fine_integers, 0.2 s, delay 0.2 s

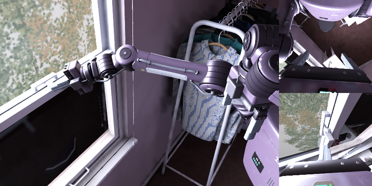R 801 -337 1529, 91 -11 -41, -40 5 -91, 0. L 309 -6 1633, 0 0 -100, 0 100 0, 110. Camera 633 380 2074, -14 -75 -64, -98 17 1
80104,-33715,152917,-14320,16193,-10475,0,30893,-624,163349,1,-31392,-19,11000

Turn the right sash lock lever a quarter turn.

80913,-34793,151728,-14310,16165,-10488,0,30830,-576,163361,-1,-31404,-7,11000
